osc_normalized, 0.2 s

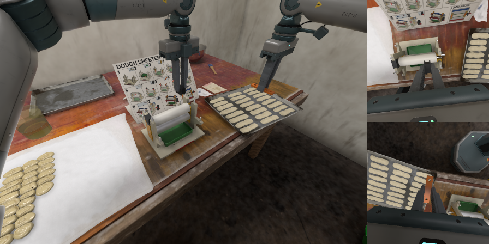R 647 -311 238, 0 1 -100, -61 80 0, 19. L 648 10 240, 0 0 -100, 60 -80 0, 20. Base. Head 0 42. Camera 140 -2 516, 74 0 -67, 0 -100 0

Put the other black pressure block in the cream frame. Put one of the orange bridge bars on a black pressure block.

[-0.001, 0.002, 0.001, 0.000, 0.000, 0.000, 1.00, 0.038, -0.044, -0.019, 0.000, 0.000, 0.000, 1.00, 0.000, 0.000, 0.000, 0.000, 0.000]
